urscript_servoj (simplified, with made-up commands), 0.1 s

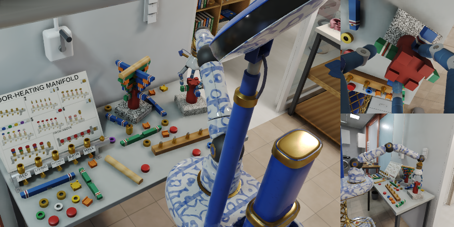R joints 23 54 -21 59 23 73 65, 571 -305 894, 3 10 -99, -33 -94 -11, 70, tips 0 -43 146, 38 21 146, -37 22 146. Torso joints 489. Base. Camera -489 789 1964, 56 -52 -64, -62 -78 9
servoj([0.4084, 0.9365, -0.3591, 1.0314, 0.4061, 1.2731, 1.1395])
rq_move(129)
set_thumb([0.000, -0.043, 0.146])
set_index([0.038, 0.021, 0.146])
set_middle([-0.037, 0.022, 0.146])
set_torso([0.489])
set_base([0.000, 0.000, 0.0000])

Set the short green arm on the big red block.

servoj([0.4095, 0.9210, -0.3625, 1.0168, 0.4015, 1.3016, 1.1448])
rq_move(130)
set_middle([-0.037, 0.021, 0.146])
